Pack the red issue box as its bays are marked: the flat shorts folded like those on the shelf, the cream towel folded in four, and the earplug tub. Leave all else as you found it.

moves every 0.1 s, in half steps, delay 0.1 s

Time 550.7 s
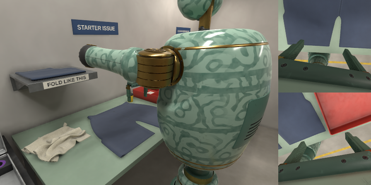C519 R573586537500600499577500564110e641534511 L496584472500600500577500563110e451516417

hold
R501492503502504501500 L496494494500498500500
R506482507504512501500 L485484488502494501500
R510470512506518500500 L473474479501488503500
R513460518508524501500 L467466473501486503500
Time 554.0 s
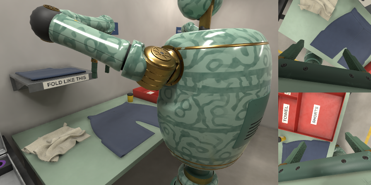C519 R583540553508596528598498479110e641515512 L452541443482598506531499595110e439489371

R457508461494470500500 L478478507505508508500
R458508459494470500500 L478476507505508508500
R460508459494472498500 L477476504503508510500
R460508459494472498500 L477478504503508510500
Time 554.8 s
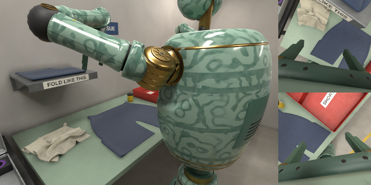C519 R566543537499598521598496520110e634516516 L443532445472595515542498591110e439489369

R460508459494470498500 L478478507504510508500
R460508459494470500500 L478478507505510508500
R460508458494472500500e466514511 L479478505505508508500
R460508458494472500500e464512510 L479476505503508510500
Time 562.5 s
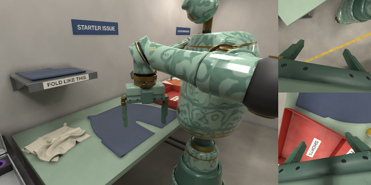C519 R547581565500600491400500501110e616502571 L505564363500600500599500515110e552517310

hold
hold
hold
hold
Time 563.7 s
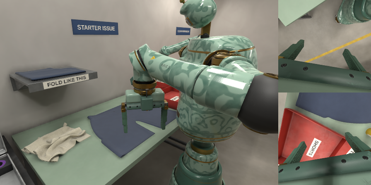C519 R547581565500600491400500501110e617505569 L504570364500600500599500515110e551523310

Re504520482 L500536500e496544499
Re505520481 L500540500e496546499
Re503522480 L500542500e496546499
Re503520480 L500542500501500498500e496546499
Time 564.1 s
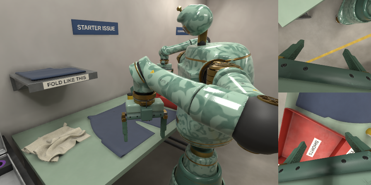C519 R547581565500600492400500501110e618510564 L504579364500600500599500515110e550535309

Re501520479 L500544500e497546497
Re500520477 L502546501e497546497
Re501520475 L502542501e499546497
Re499520474 L500540500e497546497
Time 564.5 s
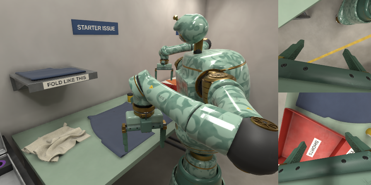C519 R547581565500600492400500501110e618514559 L504589364501600500599499515110e549545309

R501500498e498522476 L501538498e497544497
Re496522475 L501536498e497544497
Re496518477 L500532500e497538497
Re497522484 L502528501e499532497
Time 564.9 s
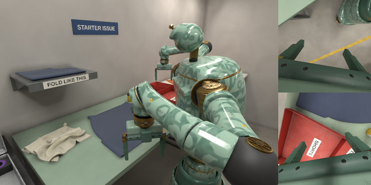C519 R547581565500600491400500501110e618518555 L504596363500600500599500514110e549552308

Re498530493 L502524501e501526498
R500502500e500530500 L502520501e501522498
Re499524502 L500514500e500516500
R500502500 L500508500e498512499
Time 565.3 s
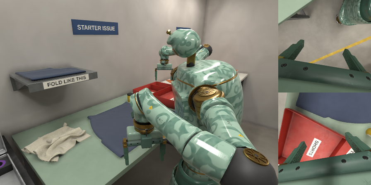C519 R547581565499600491400500501110e618523553 L505601363501600500599499515110e548557308

L500502500499500502500
hold
L502500501
hold
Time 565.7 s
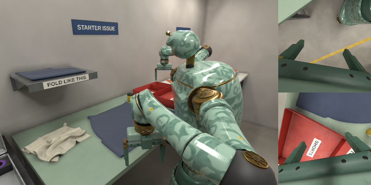C519 R547581565499600491400500501110e618525552 L505601363500600500599500515110e548559308

hold
B501501500
L500500500 B505506500
B512514500
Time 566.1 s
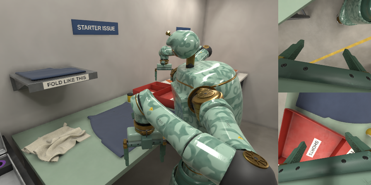C519 R547581564499600491400500501110e618525552 L504601363500600499599500515110e548559308

B516519500
B516518500
B510512500
hold
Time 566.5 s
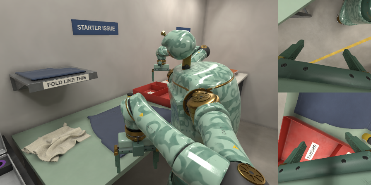C519 R540581556500600491400500501110e611525545 L497602355500600500599500515110e542559300

hold
hold
hold
hold
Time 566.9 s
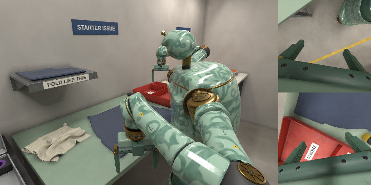C519 R540581557500600491400500501110e611525545 L498601356500600500599500515110e541559300

hold
hold
hold
hold
R500500500
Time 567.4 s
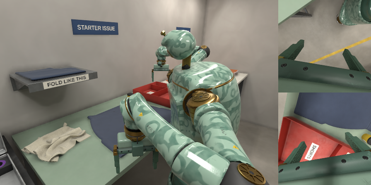C519 R540581557500600491400500501110e611525545 L498601356500600500599500515110e541559300

R495502502500502500500
R487508506497506501500e491512518
R475514510496508500500e483526534
R465518513496512500500e473534545
